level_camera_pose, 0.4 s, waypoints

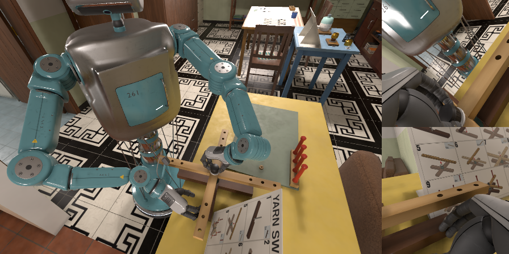R -10 647 290, 62 72 30, 45 -1 -89, 39, tips 15 20 124, 21 73 126, 4 74 125. L 66 572 382, -1 100 0, 83 1 -55, 23, tips 16 -28 124, 21 -66 125, 4 -66 125. Base. Camera 678, -3 69 72, 100 4 0
R497662323562572530545499411039t500500500i500500500m500500500 L516643345499600500583501445023t500500500i500500500m500500500 B500500500

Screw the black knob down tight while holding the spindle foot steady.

R497663323562572531545500411039i499500500 L517643345500600500583500444008t500483495i499511497m500506498
